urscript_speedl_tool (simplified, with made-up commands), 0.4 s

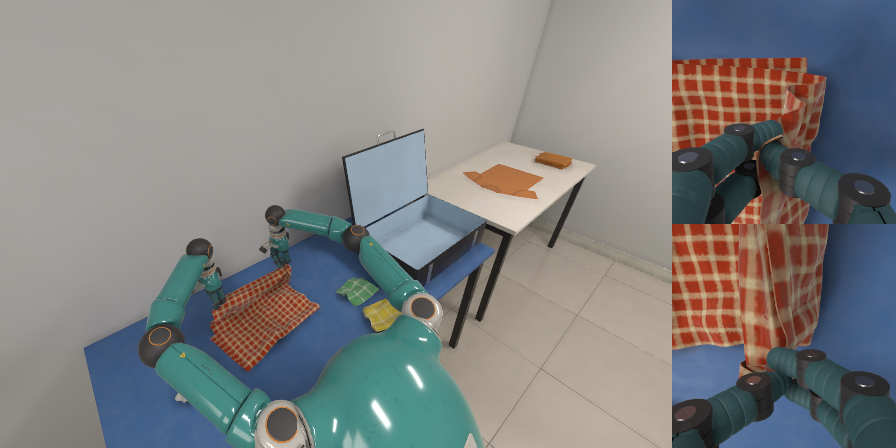R -227 843 971, -2 100 5, -75 -4 66, 0, tips 0 -3 143, 12 -2 145, -12 6 148. L -418 826 757, -3 100 5, -74 -5 67, 0, tips 0 -8 140, 12 -9 149, -12 -3 148. Base. Camera 1011, -1 56 83, 100 1 0

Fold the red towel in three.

right: speedl(in_tool([-0.001, -0.075, 0.021, 0.26, 0.03, -0.01]), a=5)
right: rq_move(255)
right: set_thumb([0.000, 0.000, 0.000])
right: set_index([0.000, 0.000, 0.000])
right: set_middle([0.000, 0.000, 0.000])
left: speedl(in_tool([0.000, -0.075, 0.019, 0.26, 0.03, -0.01]), a=5)
left: rq_move(255)
left: set_thumb([0.000, 0.000, 0.000])
left: set_index([0.000, 0.000, 0.000])
left: set_middle([0.000, 0.000, 0.000])
set_base([0.000, 0.000, 0.000])
